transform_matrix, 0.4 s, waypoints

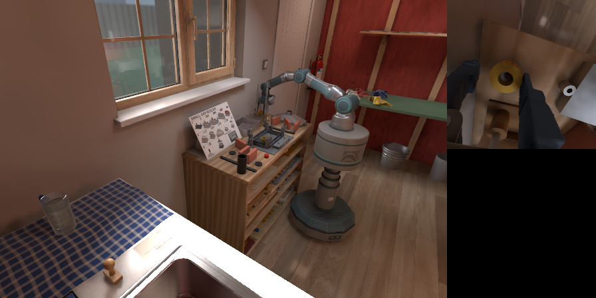R 616 445 29, 0 0 -100, -66 -75 0, 72. Base. Camera -1527 1005 822, 87 -7 -48, -8 -100 1
matrix: 0.751 -0.661 0.004 0.616 -0.661 -0.751 0.001 0.445 0.003 -0.003 -1.000 0.029; gripper: 0.072
base: 0.000 0.000 0.000

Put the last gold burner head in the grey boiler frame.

matrix: 0.750 -0.661 0.005 0.616 -0.661 -0.750 0.001 0.444 0.003 -0.004 -1.000 0.030; gripper: 0.032
